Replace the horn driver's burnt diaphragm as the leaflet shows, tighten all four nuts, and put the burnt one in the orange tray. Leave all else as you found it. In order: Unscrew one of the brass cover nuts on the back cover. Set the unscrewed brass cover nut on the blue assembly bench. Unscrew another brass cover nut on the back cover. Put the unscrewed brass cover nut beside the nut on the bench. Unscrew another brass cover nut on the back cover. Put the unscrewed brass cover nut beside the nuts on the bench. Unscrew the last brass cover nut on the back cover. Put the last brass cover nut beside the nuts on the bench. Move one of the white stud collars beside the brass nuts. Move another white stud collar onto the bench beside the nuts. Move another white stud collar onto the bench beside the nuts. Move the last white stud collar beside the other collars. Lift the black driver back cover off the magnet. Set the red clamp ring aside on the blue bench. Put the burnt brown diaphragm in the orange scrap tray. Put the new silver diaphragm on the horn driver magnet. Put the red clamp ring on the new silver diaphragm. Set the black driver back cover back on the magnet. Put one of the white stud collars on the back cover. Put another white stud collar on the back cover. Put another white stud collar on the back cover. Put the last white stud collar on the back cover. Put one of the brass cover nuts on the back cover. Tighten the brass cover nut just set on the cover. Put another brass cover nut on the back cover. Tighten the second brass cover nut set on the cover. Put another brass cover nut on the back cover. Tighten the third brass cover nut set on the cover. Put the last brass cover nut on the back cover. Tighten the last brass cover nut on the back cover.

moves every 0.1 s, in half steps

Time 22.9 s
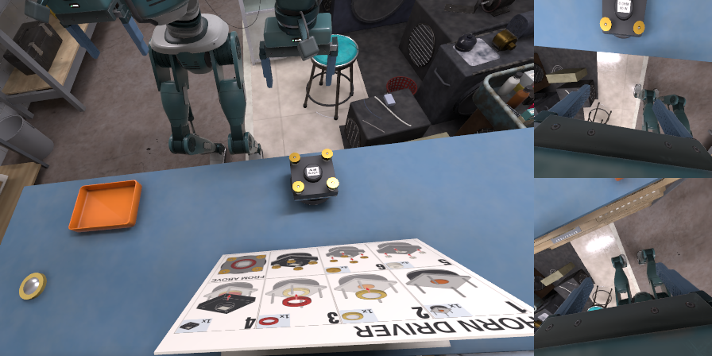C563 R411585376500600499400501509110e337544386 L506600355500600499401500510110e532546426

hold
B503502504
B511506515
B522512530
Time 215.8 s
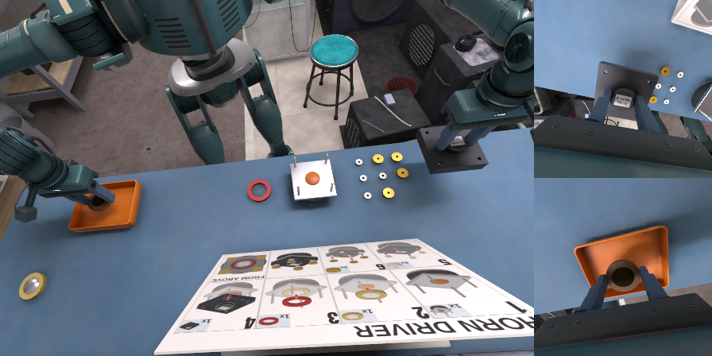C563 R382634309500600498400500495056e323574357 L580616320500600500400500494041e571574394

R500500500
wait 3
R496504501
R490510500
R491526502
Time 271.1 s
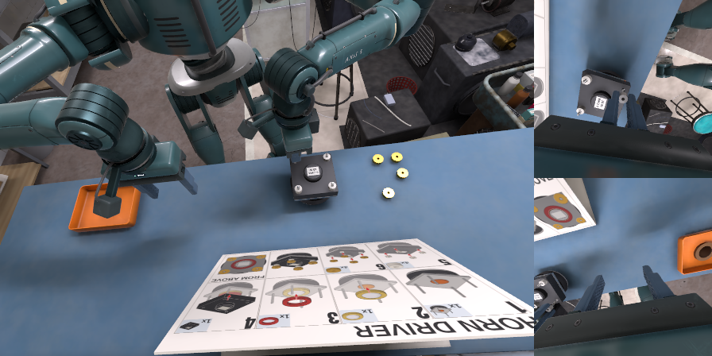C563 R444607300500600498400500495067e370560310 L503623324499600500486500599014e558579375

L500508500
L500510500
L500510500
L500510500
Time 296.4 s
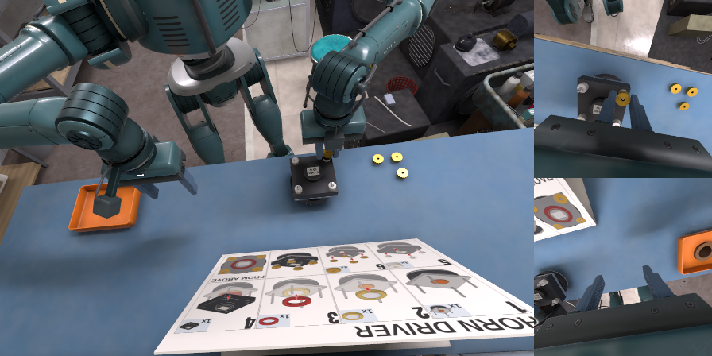C563 R444607300500600498400500495067e370560310 L520626325500600500600500491024e566579385

L500500500500576500500
L500500500500530500500
hold
hold
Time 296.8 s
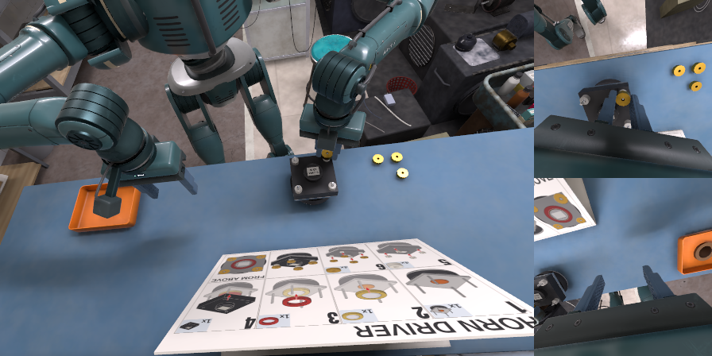C563 R444607300500600498400500495067e370560310 L520626325500600500595500468024e566579385

L500500500500500500510
L500500500500500500507
hold
hold
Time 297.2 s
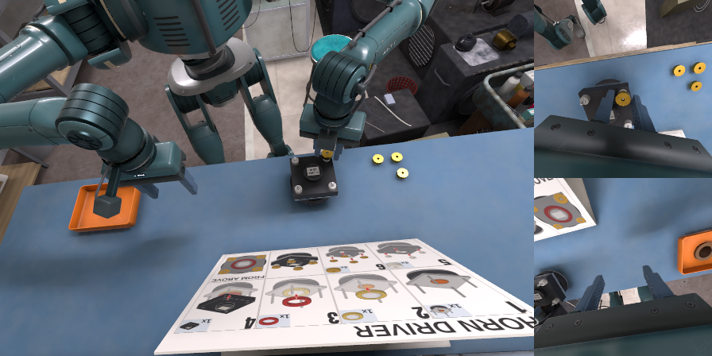C563 R444607300500600498400500495067e370560310 L520626325500600500595500468031e566579385

L500500500500482500500
L500500500500436500500e501494502
L500500500500398500500
L500500500500384500500
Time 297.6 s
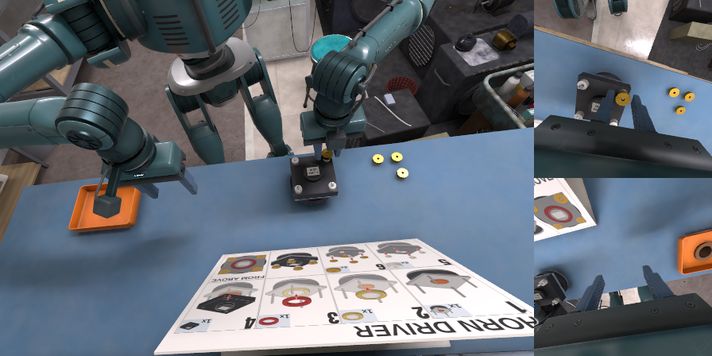C563 R444607300500600498400500495067e370559310 L520626325500600500598500521031e566579385

L500500500500382500500
L500500500500382500500
L500500500499382498500
L500500500502382499500e499500498
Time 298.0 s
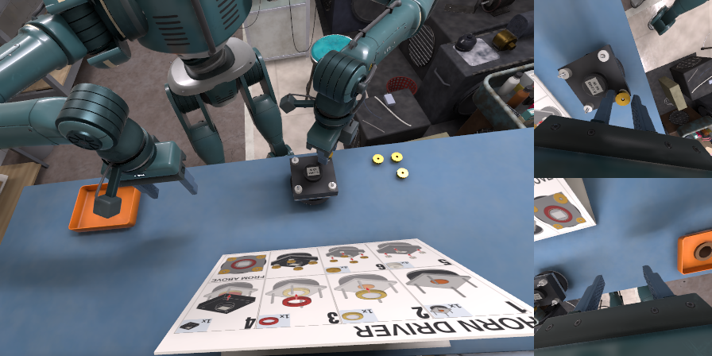C563 R444607300500600498400500495067e370559310 L521626325500600499555501583031e565581385

L500500500500382500500
L500500500500382500500
L500500500500382500500
L500500500500380500500e499502498
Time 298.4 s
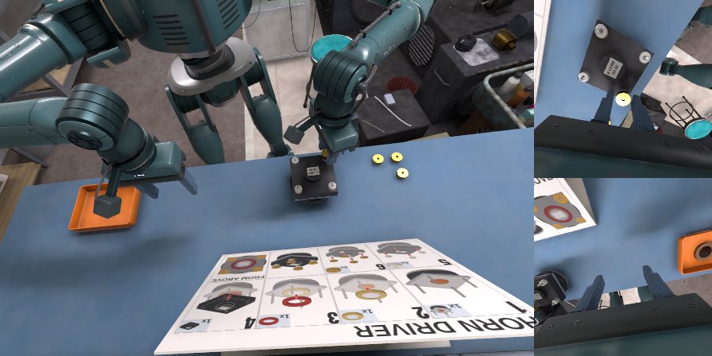C563 R445607300500600498400500495067e370559310 L521626325499600499470500595031e565582385

L500500500502382499500
L500500500502382499500
L500500500500382500500
L500500500500382500500
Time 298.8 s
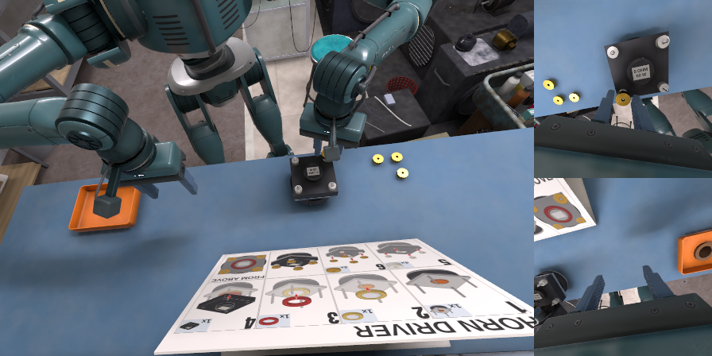C563 R444607300500600498400500495067e370559310 L521626325500600500404500527031e565583385

L500500500500382500500e500500500
L500500500500382500500
L500500500500382500500
L500500500500382500500
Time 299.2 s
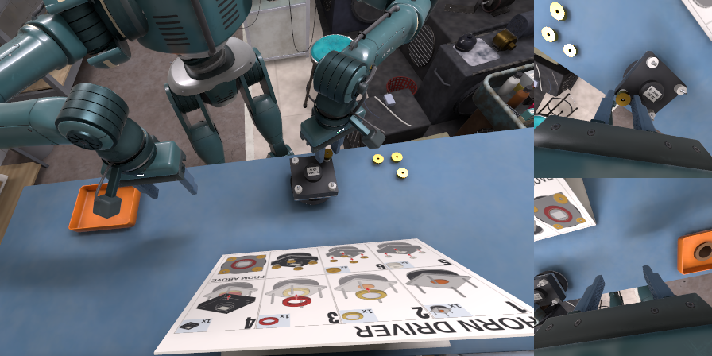C563 R444607300500600498400500495067e370559310 L521626325499600500418499442031e565584385

L500500500502382499500
L498500501502382499500
L500500500499380498500e499502498
L500500500499380498500
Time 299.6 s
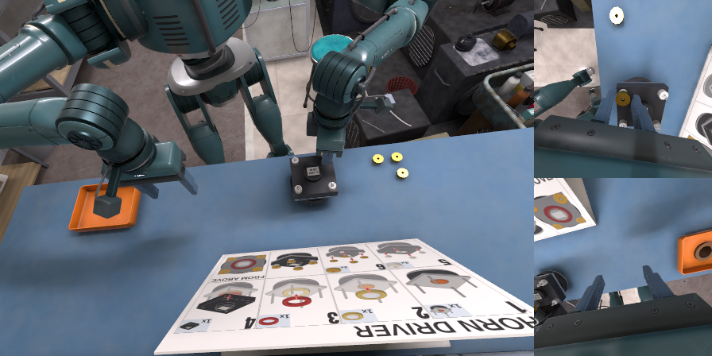C563 R444607300500600498400500495067e370559310 L521626325500600500493500400031e564586385

L500500500500394500500
L500500500500422500500
L500500500500452500484
L500500500500478500500
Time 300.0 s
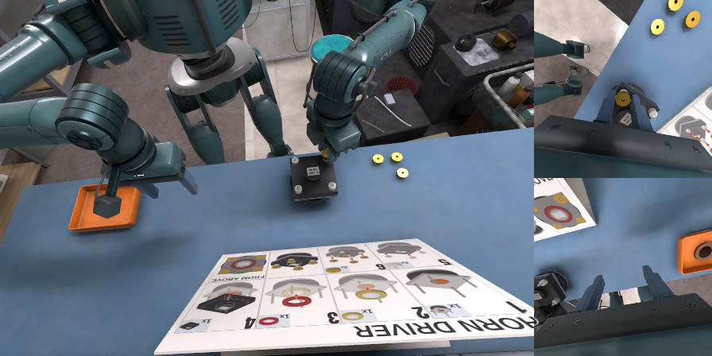C563 R444607300500600498400500495067e370559310 L521626325500600500543500410025e564587385

L500500500500494500500
hold
L500500500500518500500
L500500500500560500500
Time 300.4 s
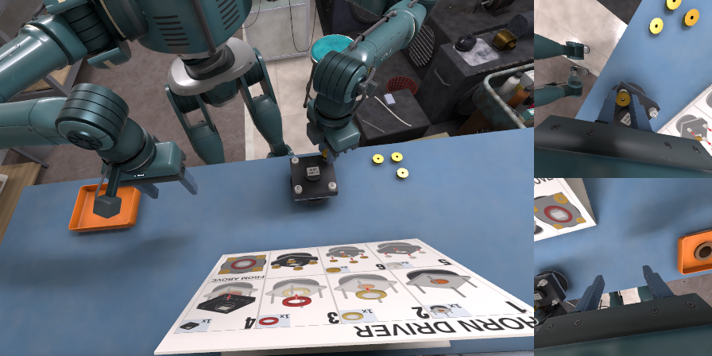C563 R444607300500600498400500495067e370559310 L521626325500600500534500406024e564587384

L500500500500596500500e503488500
L500500500500610500500
L500500500500614500500
L500500500500614500500
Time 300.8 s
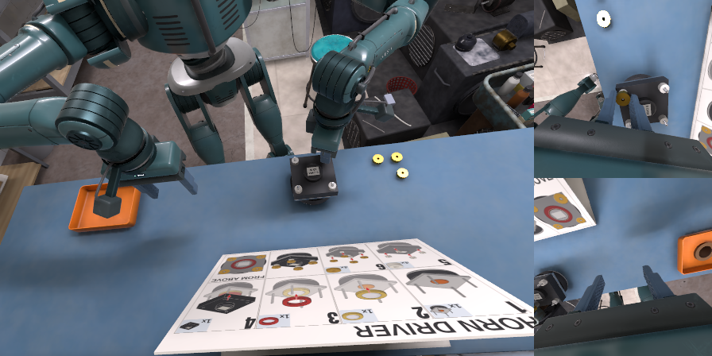C563 R444607300500600498400500495067e370559310 L521626325500600500454500411024e564585385

L500500500501614502500
L500500500501612502500e503486500
L500500500500614500500
L500500500500614500500
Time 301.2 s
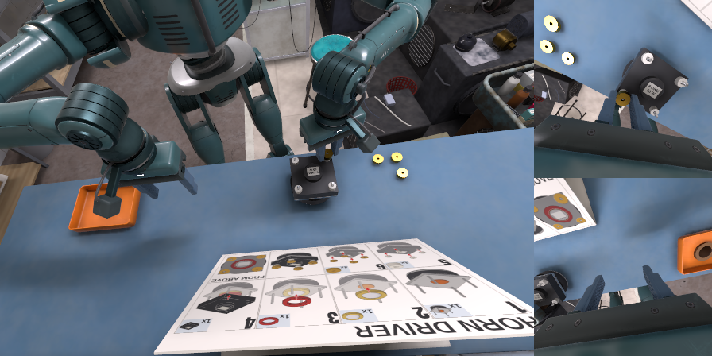C563 R444607300500600498400500495067e370559310 L521626325500600500407500465024e565583385

L500500500501614502500
L500500500501614502500
L500500500500614500500
L500500500498614501500
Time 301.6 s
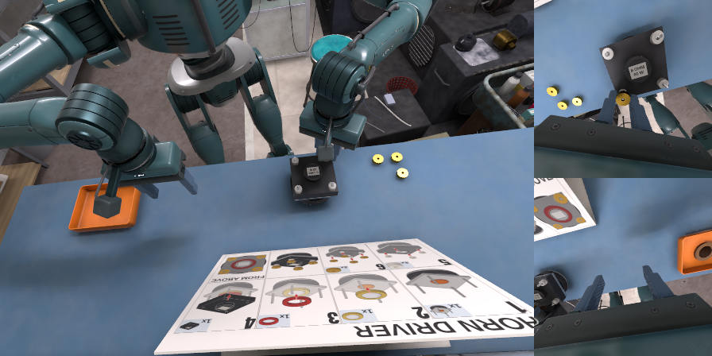C563 R444607300500600498400500495067e370559310 L520626325500600500417500556024e565583385

L500500500501614502500e503488500
L500500500501612502500
L500500500501612502500
L500500500500614500500
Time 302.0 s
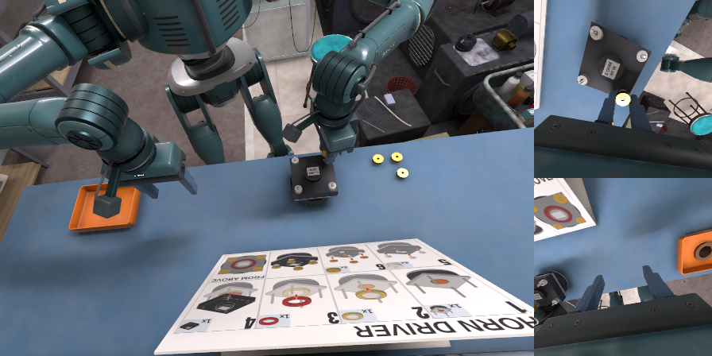C563 R444607300500600498400500495067e370560310 L520626325500600500487500599024e565581385

L500500500500612500500
L500500500501614502500e501494502
L500500500501612502500
L500500500500614500500
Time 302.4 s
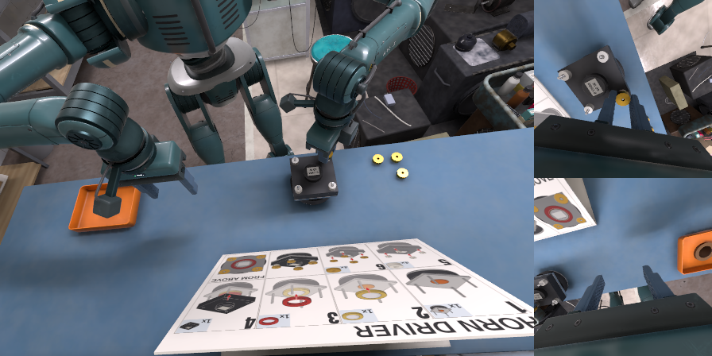C563 R445607300500600498400500495067e370559310 L520626325500600500565500576024e565580385

L500500500500614500500
L500500500500614500500e503492503
L500500500500614500500
L500500500500614500500
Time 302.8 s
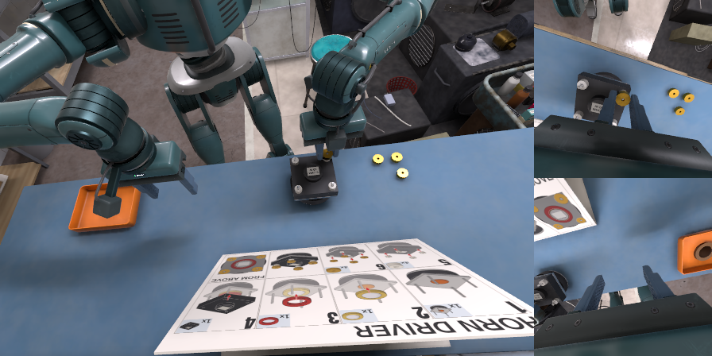C563 R445607300500600498400500495067e370559310 L520626325500600500600500501024e566579385

L500500500500596500500
L500500500500552500500
hold
L500500500500502500500
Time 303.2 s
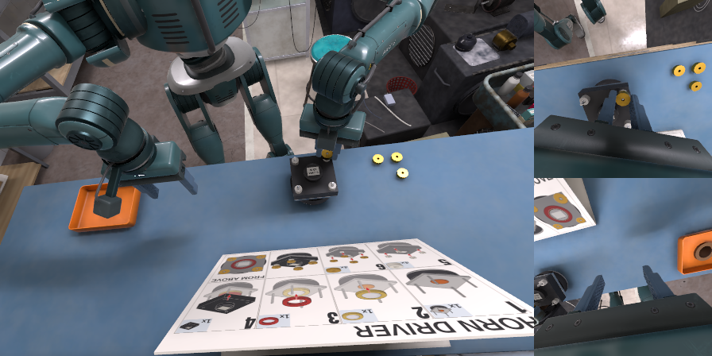C563 R444607300500600498400500495067e370559310 L520626325500600499595500468024e566579385

hold
hold
L500500500500500500510
L500500500500500500507
hold
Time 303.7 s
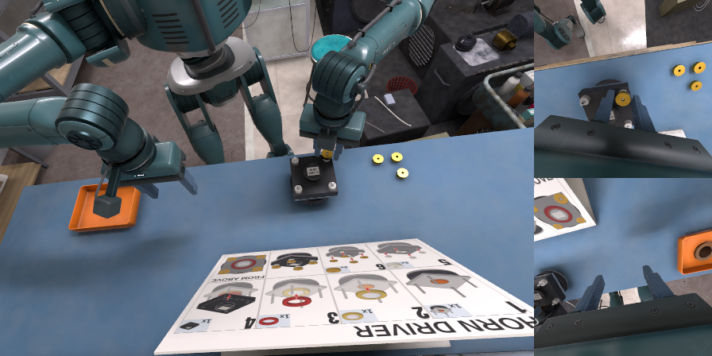C563 R444607300500600498400500495067e370559310 L520626325500600499595500468031e566579385

hold
L500500500500482500500
L500500500500440500500e501500502
L500500500500404500500
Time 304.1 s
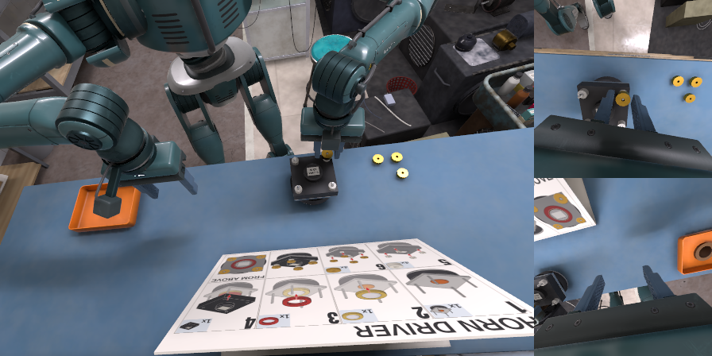C563 R444607300500600498400500495067e370559310 L520626325500600500600500497031e566579385

L500500500500388500500
L500500500500386500500e501502502
L500500500500388500500
L500500500500388500500
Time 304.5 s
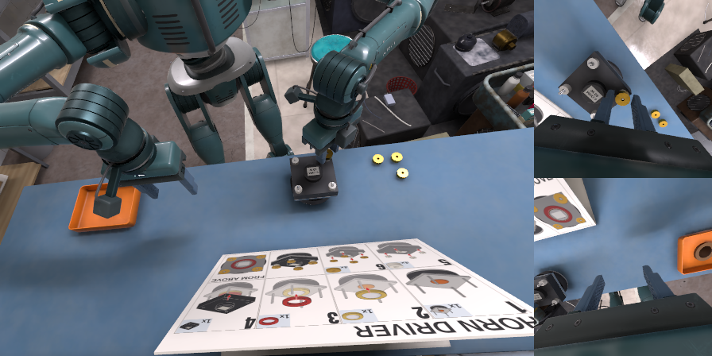C563 R444607300500600498400500495067e370559310 L521626325500600500576500565031e566580385

L500500500500388500500
L500502500500388500500e500502500
L499500498500388500500
L500498500502386499500
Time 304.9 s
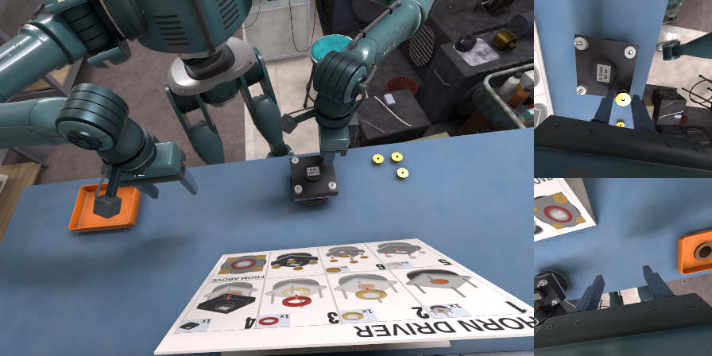C563 R444607300500600498400500495067e370559310 L520626325500600500492500600031e565581385

L500500500502386499500
L500500500500388500500e500502500
L500500500500388500500
L500500500500386500500
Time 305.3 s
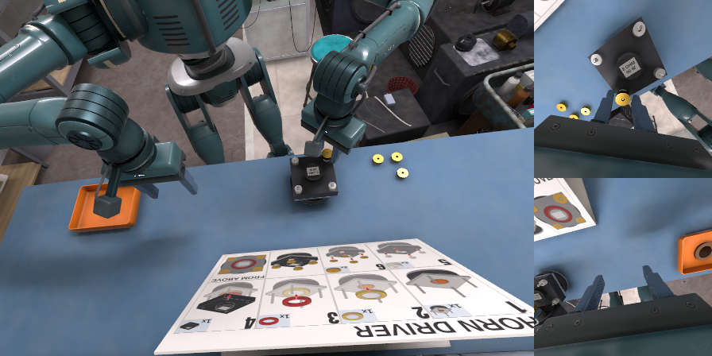C563 R444607300500600498400500495067e370560310 L520626325500600500420500560031e565582385

L500500500500386500500
L500500500502388499500
L500500500502388499500e499500498
L500502500500388500500
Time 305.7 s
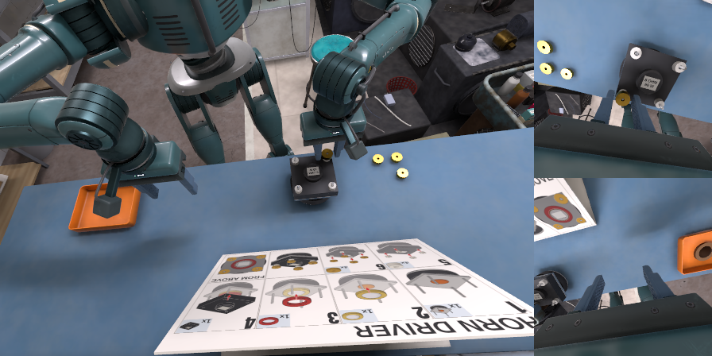C563 R445607300500600498400500495067e370559310 L521626325500600500402500481031e565583385

L500500500499388498500
L500500500500388500500
L500500500500388500500
L500500500500396500500e499502498
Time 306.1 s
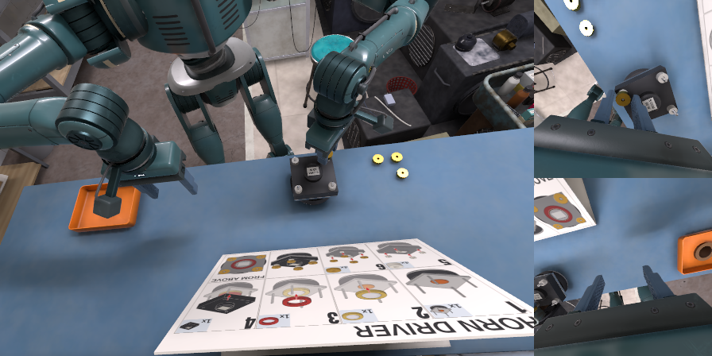C563 R444607300500600498400500495067e370559310 L521626325500600500449500414031e565585385

L498500501500422500500
L500500500500452500482
L500500500500478500500
hold
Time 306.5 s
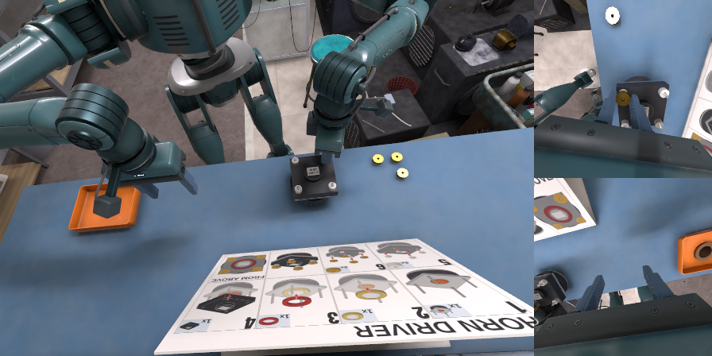C563 R444607300500600498400500495067e370559310 L520626325500600500477500403024e564586385

L500500500
L500500500500518500500
L500500500500562500500
L500500500500600500500
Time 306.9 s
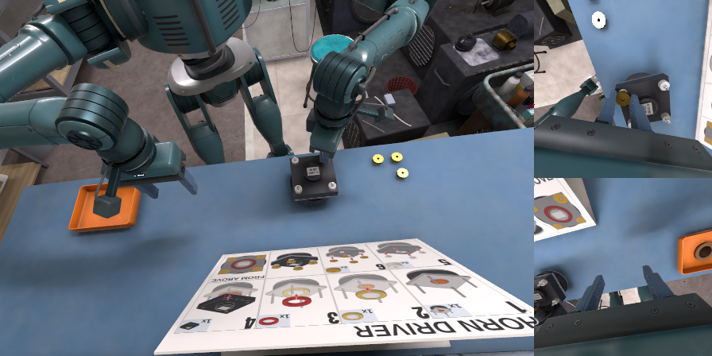C563 R444607300500600498400500495067e370559310 L520626325500600500449500414023e564585385

L500500500500616500500
L500500500500616500500e503486500
L500500500500618500500
L500500500500616500500
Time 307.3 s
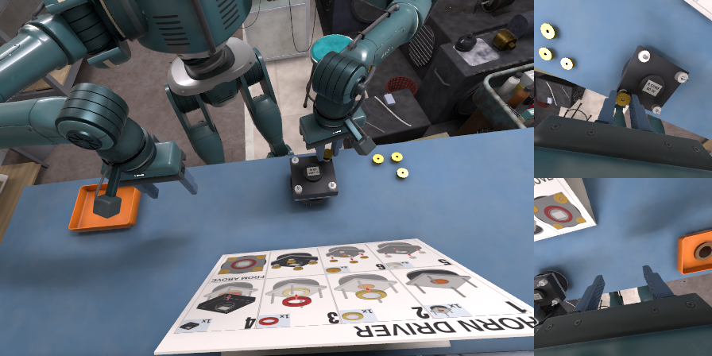C563 R444607300500600498400500495067e370559310 L520626325500600500401500484023e565583385

L500500500501618502500
L500500500501618502500
L500500500501618502500
L500500500501616502500e503492503
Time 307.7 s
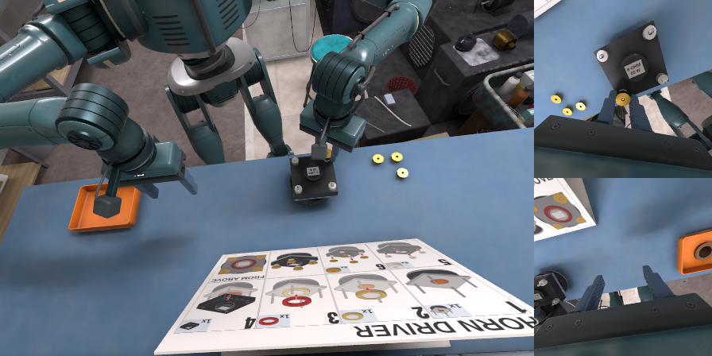C563 R444607300500600498400500495067e370559310 L521626325500600500425500566023e565583385

L500500500501616502500
L500500500501618502500
L500500500501616502500
L500500500501606502500
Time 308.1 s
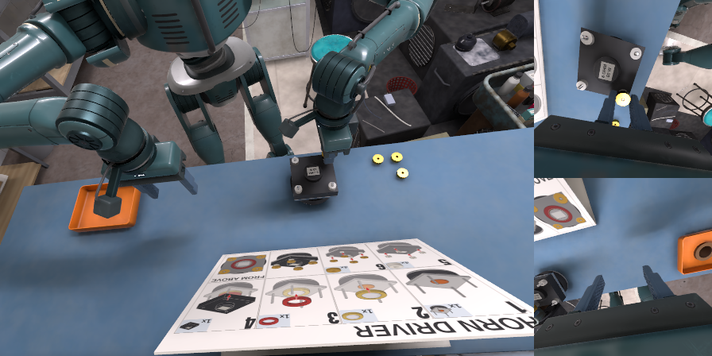C563 R445607300500600498400500495067e370559310 L521626325500600499500501600023e565581385

L500500500501582502500e503490500
L500500500500562500500
L500500500500554500500
L500500500500552500500
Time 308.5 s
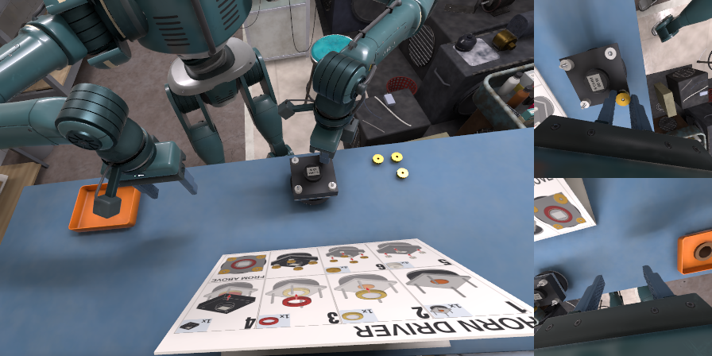C563 R444607300500600498400500495067e370560310 L520626325500600500541501591023e566580385

L500500500500552500500
L500500500500548500500
L500500500500536500500
L500500500500524500500
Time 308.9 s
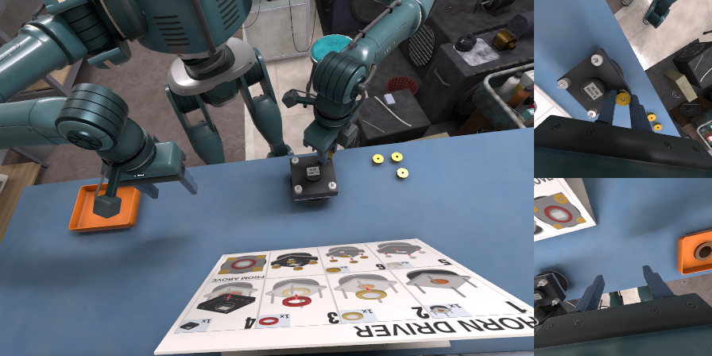C563 R444607300500600498400500495067e370559310 L521626325500600499570500572024e566580385

L500500500500518500500
L500500500500518500500
L500500500500518500500
L500500500500518500500
